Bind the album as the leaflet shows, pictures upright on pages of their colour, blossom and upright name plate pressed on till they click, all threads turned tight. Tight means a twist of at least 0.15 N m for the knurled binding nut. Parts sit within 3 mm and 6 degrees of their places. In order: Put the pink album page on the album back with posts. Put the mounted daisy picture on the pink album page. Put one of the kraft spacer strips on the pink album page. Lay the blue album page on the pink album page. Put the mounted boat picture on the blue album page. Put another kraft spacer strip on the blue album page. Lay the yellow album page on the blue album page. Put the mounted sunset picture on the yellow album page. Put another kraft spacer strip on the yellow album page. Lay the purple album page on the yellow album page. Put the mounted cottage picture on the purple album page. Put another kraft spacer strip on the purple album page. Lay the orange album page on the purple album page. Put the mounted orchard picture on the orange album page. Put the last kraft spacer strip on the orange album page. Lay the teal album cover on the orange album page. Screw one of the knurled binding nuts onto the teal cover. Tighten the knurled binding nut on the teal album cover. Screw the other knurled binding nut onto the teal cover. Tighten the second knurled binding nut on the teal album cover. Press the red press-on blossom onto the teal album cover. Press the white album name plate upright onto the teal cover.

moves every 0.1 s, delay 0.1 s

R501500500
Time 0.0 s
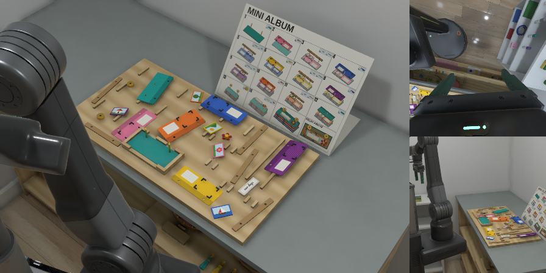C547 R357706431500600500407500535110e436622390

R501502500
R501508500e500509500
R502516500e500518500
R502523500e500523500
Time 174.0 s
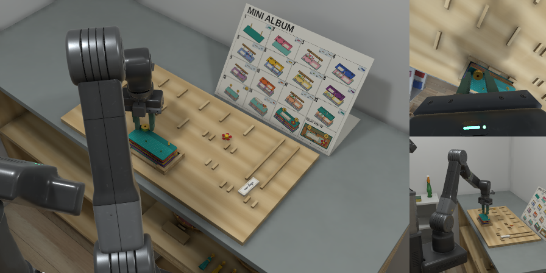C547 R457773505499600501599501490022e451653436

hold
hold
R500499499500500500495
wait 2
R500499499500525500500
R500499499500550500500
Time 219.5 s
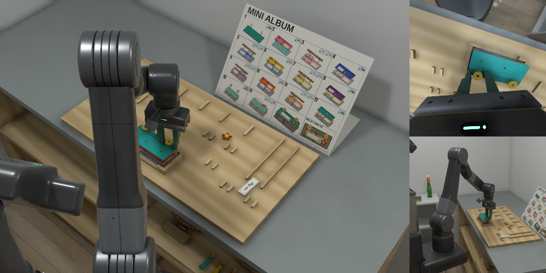C547 R475774491499600501401499510031e459649428

R500500499500439499500
R500500499500440499500
R500499499500440500500
R500499499500440500500
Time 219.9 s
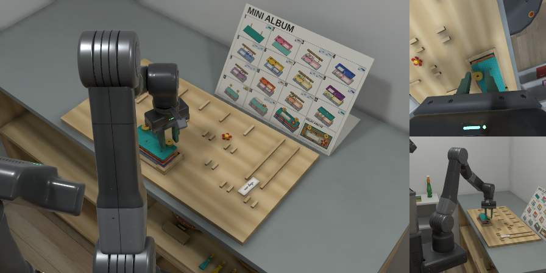C547 R475774491500600500423500437031e459649428

R500499499500440500500
R500499499500439500500
R500499499500439500500
R500500499501440500500
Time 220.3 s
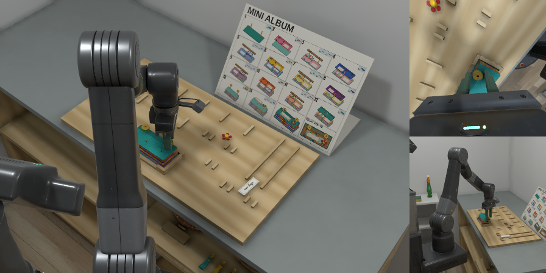C547 R475774491500600499501499400031e459649429

R500500499501440500500
R500499499500440500500
R500499499500440500500
R500499499500444500487
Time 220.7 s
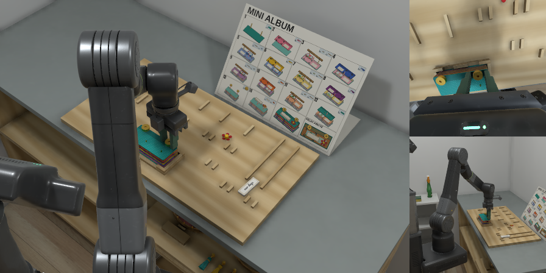C547 R475774491500600500585500447031e458649428

R500499499500464500500
hold
R500500499501498500500
hold
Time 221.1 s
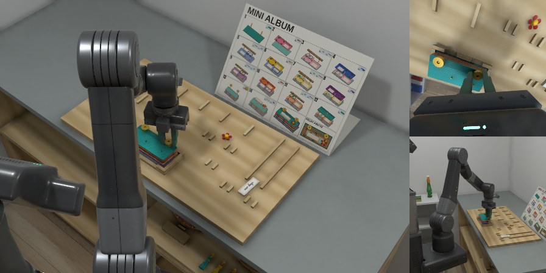C547 R475774491500600500597500477022e458649428

hold
R500500499500500500495
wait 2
R500500499500525500500
R500500499500550500500
R500500499500560500500
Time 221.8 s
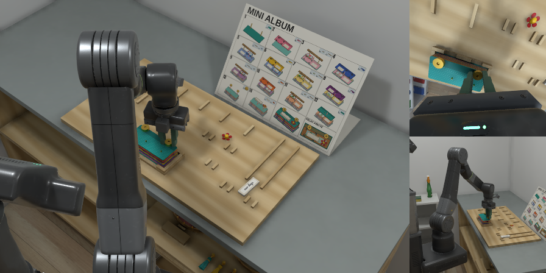C547 R475774491500600500593500464022e458649428

R500500499500560500500
R500500499500560501500
R500500499500560501500
R500500499500561500500
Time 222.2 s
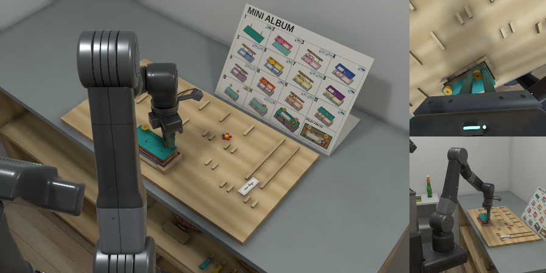C547 R475774491500600500520500402022e458649428

R500500499499561500500
R500500499500560500500
R500500499500560500500
R500500499500560501500
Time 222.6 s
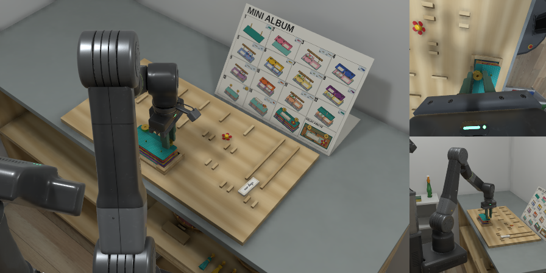C547 R475774491500600500436500423022e458649428

R500500499500560501500
R501500499500561500500
R501500499500561500500
R501500500500560500500
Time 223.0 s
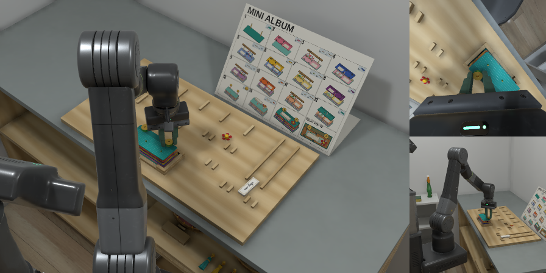C547 R475774491499600500400499502022e459649428

R500500500500560501500
R500500499500560501500
R500500499500560500500
R500500499500561500500
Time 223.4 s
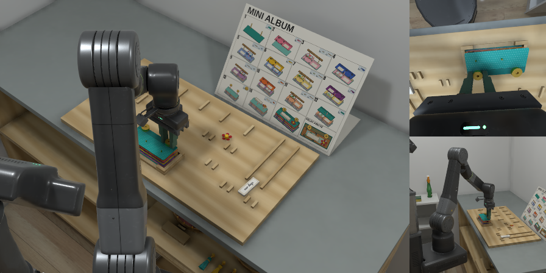C547 R475774491499600501439499579022e459649428

R500500499500561500500
R500500499500560500500
R500500499500560500500
R500501499500560500500
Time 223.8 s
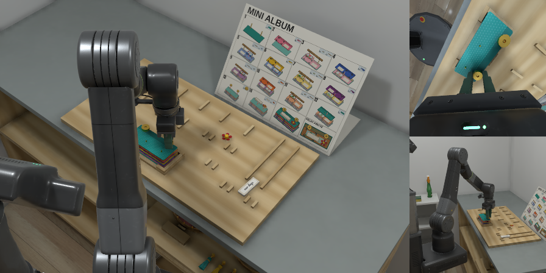C547 R475774491500600501513499599022e458649428

R500501499500561500500
R500501499500561500500
R500501499500556500510
R500501499500535500509
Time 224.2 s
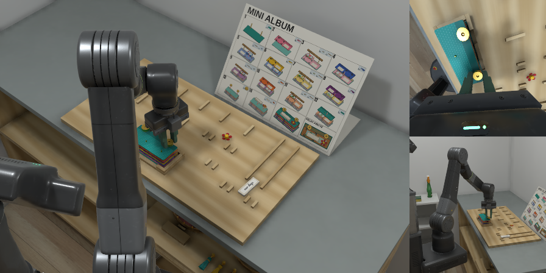C547 R475774491501600500585499552022e458649428

R500501499500513500500
hold
hold
R500499499
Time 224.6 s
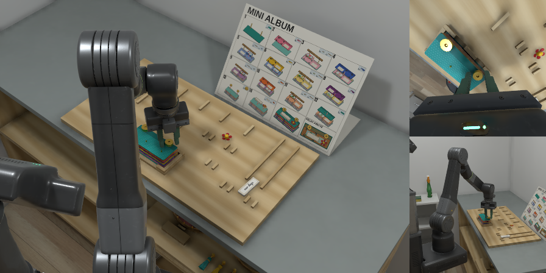C547 R475774491501600500597500523031e458649429

R500499499501496500500
R500499499501477500500
R500499499500455500500
R500499499500445500500
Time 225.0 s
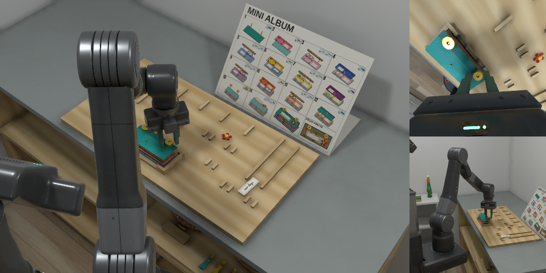C547 R475774491501600501593499536031e458649428

R500499500500443500500
R501499499500443500500
R501500499500442500500
R500500499500442500500
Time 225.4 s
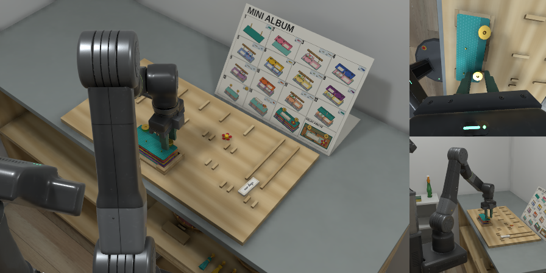C547 R475774491500600501536499593031e458649428

R500499500500443500500
R500499500500443500500
R500500499500443500500
R500500499500443500500
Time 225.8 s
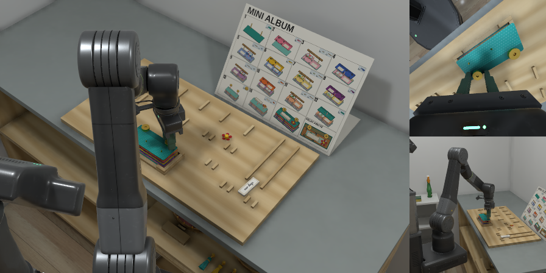C547 R475774491499600501444499583031e459649428

R500499499500443500500
R500499499500442500500
R500499499501442500500
R500499499501443500500
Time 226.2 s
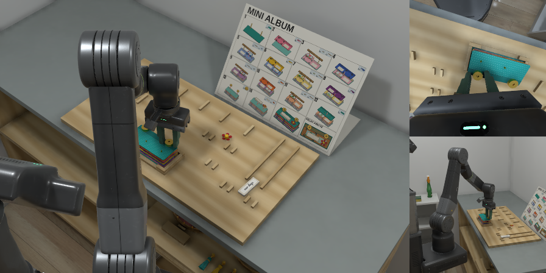C547 R475774491499600500401499513031e459649428

R500499499500443500500
R500499499500443499500
R500500499500443499500
R500499499500443500500
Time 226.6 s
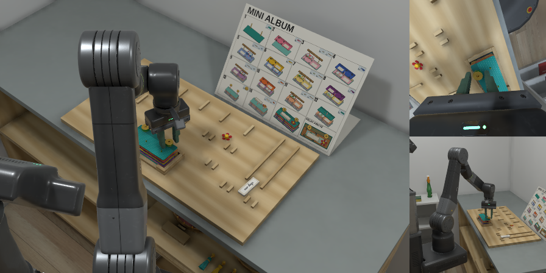C547 R475774491499600500418499442031e459649429

R500499499500443500500
R500499499500442500500
R500500499500442500500
R500500499500443500500
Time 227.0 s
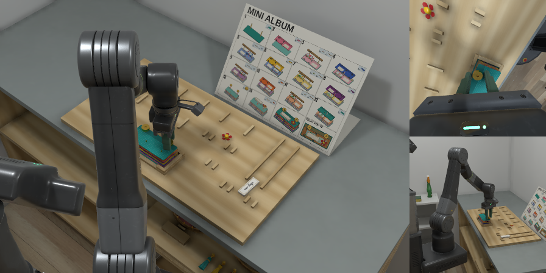C547 R475774491500600499500499400031e458649429

R500499499501447500483
R500499499501466500500
hold
hold
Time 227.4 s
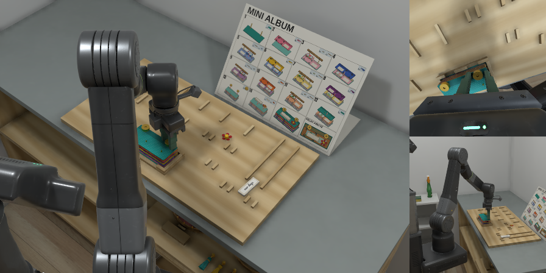C547 R475774491500600500558500419031e458649428

R500499499500500500500
hold
hold
hold
R500499499500524500490
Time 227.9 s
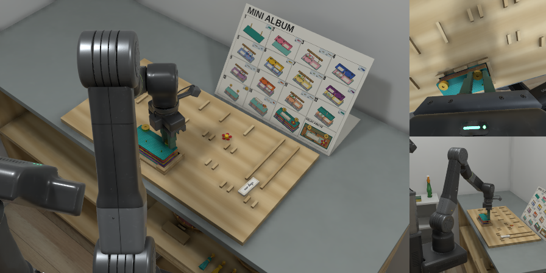C547 R475774491500600500558500419022e458649428

R500500499500547500500
R500500499500556500500
R500500499500557500500
R500500499500558501500
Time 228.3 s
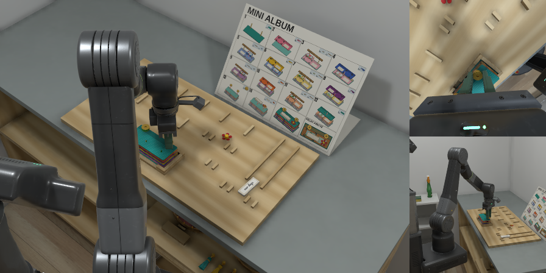C547 R475774491500600500497500400021e458649428

R500500499500558501500
R500500499500557500500
R500500499499557500500
R500500499500557500500
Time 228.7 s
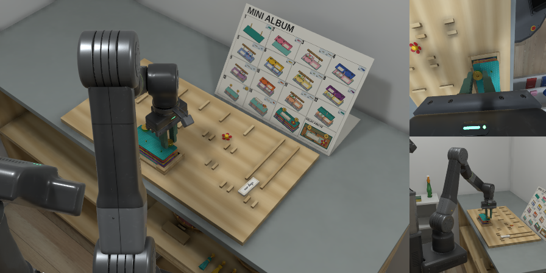C547 R475774491500600500416500445021e459649428

R500500499500555500500
R500500499500542501500
R500500499500528501500
R500499499500491500500
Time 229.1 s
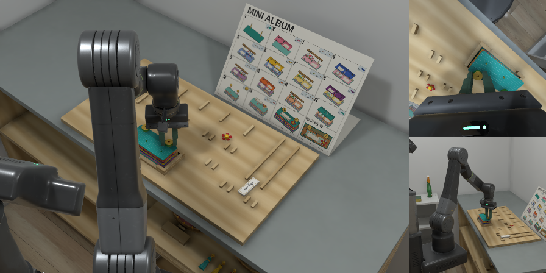C547 R475774491500600500400500504021e459649428

hold
hold
hold
hold
R500501499500524500500
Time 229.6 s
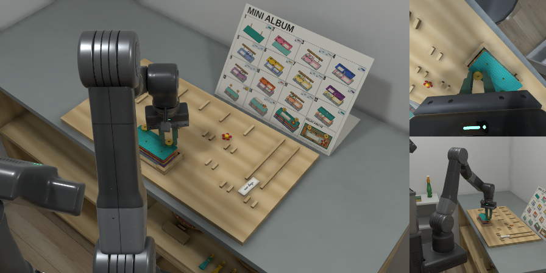C547 R475774491500600500401500488021e459649428

R499502499500548500500
R499502499500558500500
R500502499500560500500
R500502499500560500500
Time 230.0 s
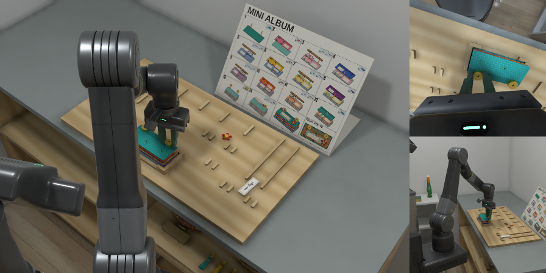C547 R475774491500600500414500552021e458649429

R500502499500556500510
R500502499500536500500
R500502499500515500500
hold
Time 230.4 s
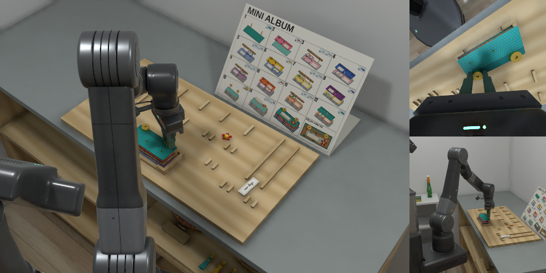C547 R475774491500600500460500592022e458649429

hold
hold
R500496499
R500491499
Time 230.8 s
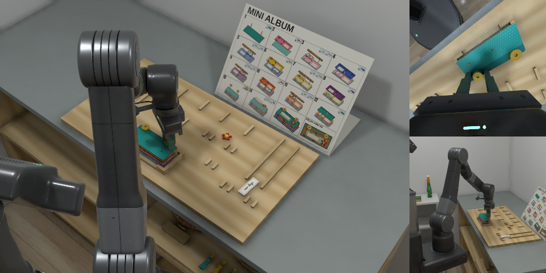C547 R475774491500600500463500593031e458649429

R500484499500499500500
R503479500500498500506
R511484504500496500500
R522495508500491500500
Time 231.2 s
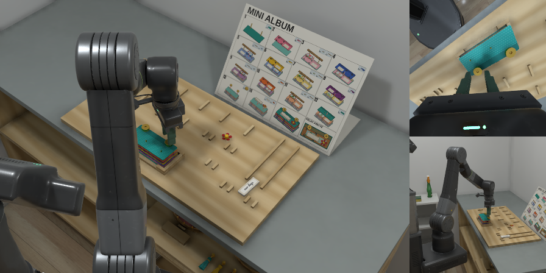C547 R477767492500600500460500592031e459647425

R536507515500485500500
R549515520500480500500
R556520522500477500500
R556522522500477500500
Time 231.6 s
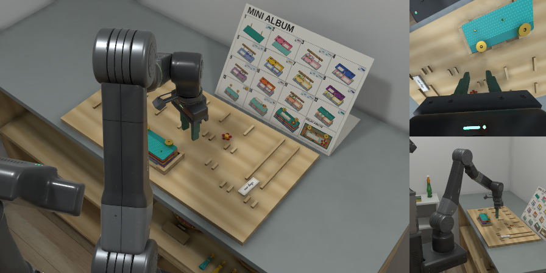C547 R496773500500600500437500577037e468653436

R551520520501479499500
R544516517501482499500
R529510511501488499500
R515505506500493500500
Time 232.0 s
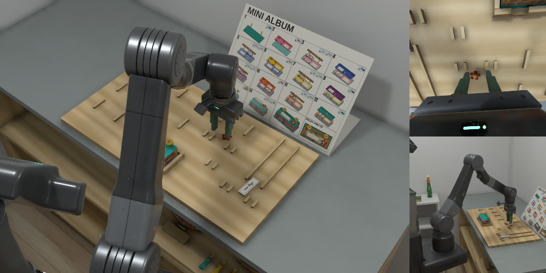C547 R515780507500600500419500559037e478661446

R505501502
R501500500
hold
hold
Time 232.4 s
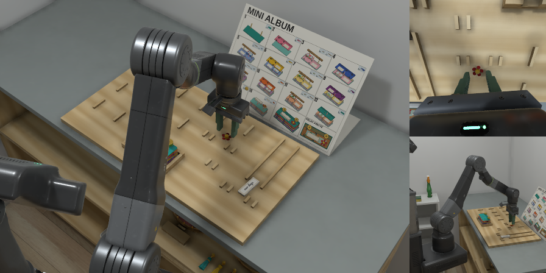C547 R516781508500600500418500557037e479662447

hold
hold
R499499499
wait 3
R499503499
R499508499
R500510499
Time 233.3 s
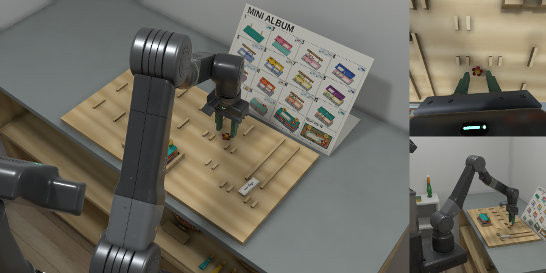C547 R516782507500600500418500557037e479663448

R500510500
R500508500
R500506499
R500502499
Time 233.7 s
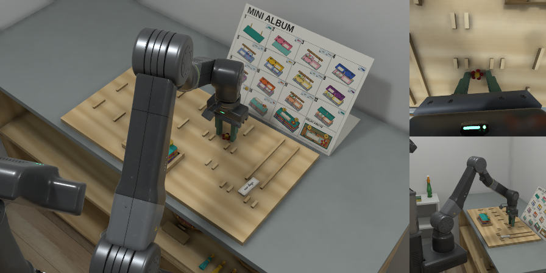C547 R516786508500600500418500557037e480665449

hold
R500499500501500499481
hold
R499499499500500500500
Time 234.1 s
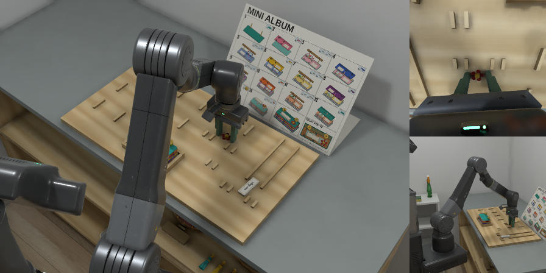C547 R516786508500600500418500557037e480665449

hold
hold
hold
R500494499
R499487499
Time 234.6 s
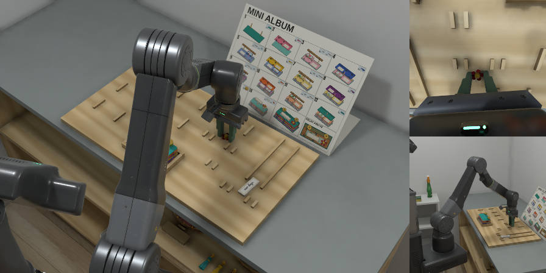C547 R516786508500600500418500557027e479664449

R496472497
R490459495500502500500
R477456488500506500500
R464464481500509500500
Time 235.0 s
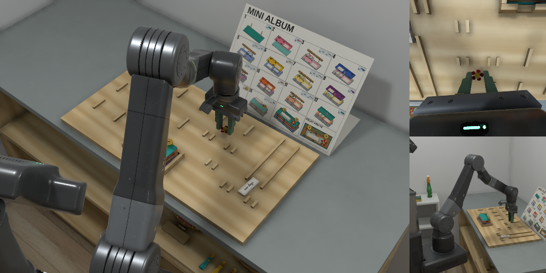C547 R513773506500600501419500559027e475657440

R453478475500512500500
R447491473500514500500
R445498472500514501500
R445500471499514501500
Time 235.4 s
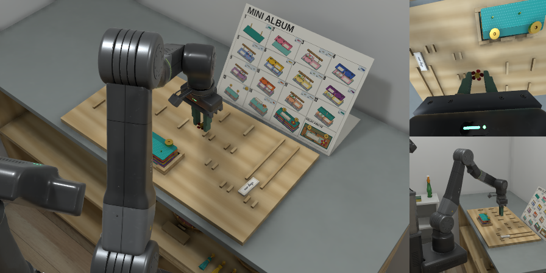C547 R492765496501600501431500572027e464648426

R450504473499513501500
R457508477500511501500
R471511484500508501500
R485512491500504500500
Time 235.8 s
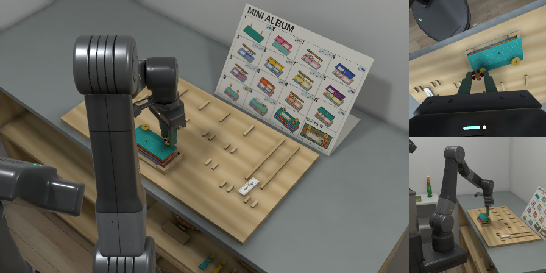C547 R472767486500600500445500584027e457645420

R495510497
R499505499
hold
R500500499
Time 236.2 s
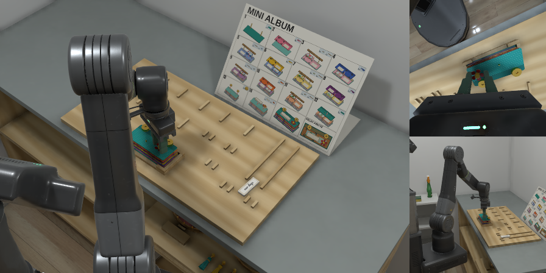C547 R470771485500600500447500585027e456646421

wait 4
R501500500
hold
hold
hold
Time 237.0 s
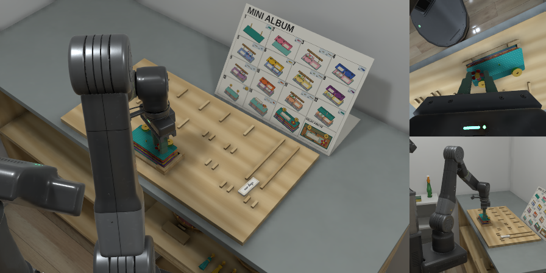C547 R470771485500600500447500585027e456646421

R501501499500501500500
R501503499
R501504499
R500504500
R500504500
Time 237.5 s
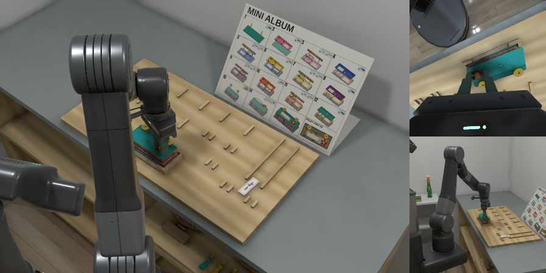C547 R470772485500600500448500585027e456646422

R500503499
R500503499
R500502499
R500501499
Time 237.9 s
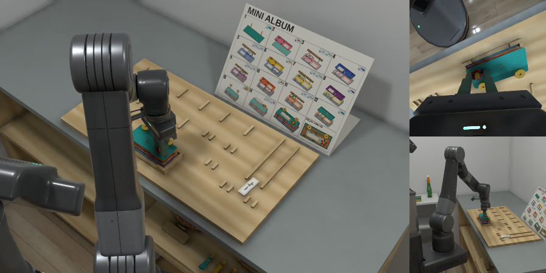C547 R470774485501600500447500585027e456647424

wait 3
R500502499
R500503499
R500505499
R500507499
hold
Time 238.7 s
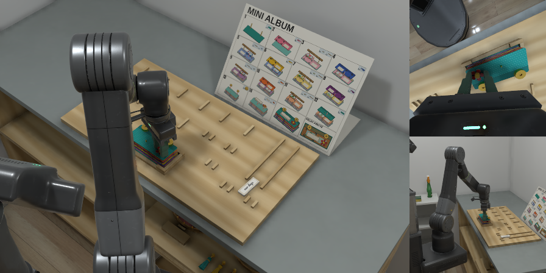C547 R470775485501600500447500585027e456647424

R500508499
hold
hold
R500504499
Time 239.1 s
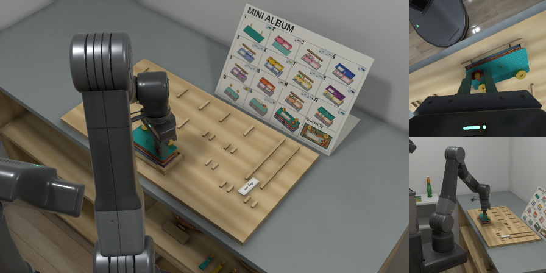C547 R470775485501600500447500585027e456647425

R500502499
R500499499
R500497499
R500497499
R500497499
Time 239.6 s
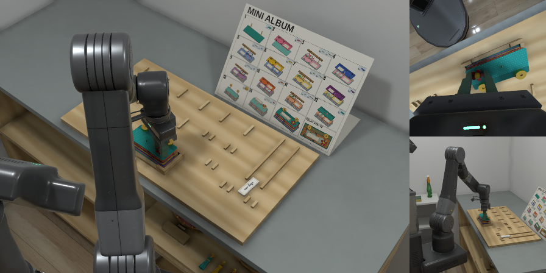C547 R470775485501600500447500585027e456647424

hold
hold
hold
R500500499
R500502499500500500510
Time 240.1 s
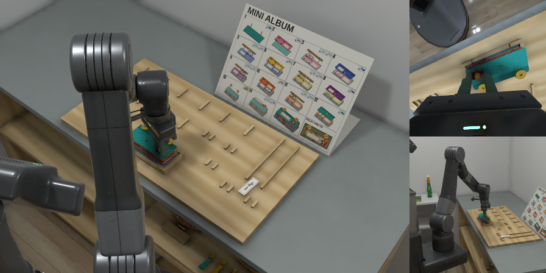C547 R470774485501600500447501585027e456647424

R500502499500500500509
hold
hold
hold
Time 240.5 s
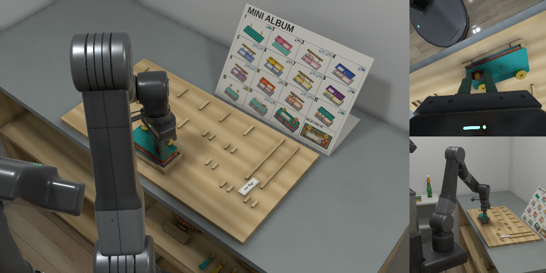C547 R470775485501600500447501585036e456647425

hold
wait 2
R500496499
R501491499
R504484498
